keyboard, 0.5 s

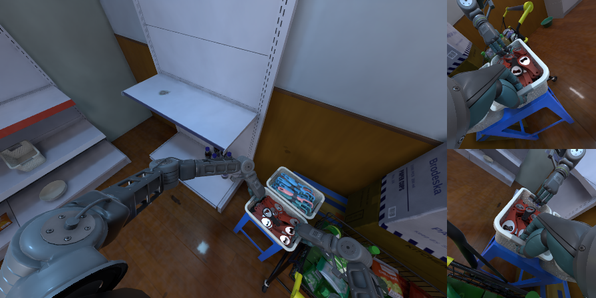R 347 794 97, 0 100 0, -70 0 72, 0, tips 15 41 123, 21 53 126, 3 51 123, -12 56 121. L 161 795 289, 0 100 0, -70 0 72, 0, tips 17 -44 123, 22 -54 125, 6 -49 124, -12 -56 120. Base. Head 46 52. Camera 1479, 0 79 61, 100 0 0

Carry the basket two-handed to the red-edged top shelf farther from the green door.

R> a1 r51 s1 index 0 -1 0 middle 1 1 0 L> a1 r49 thumb 0 1 1
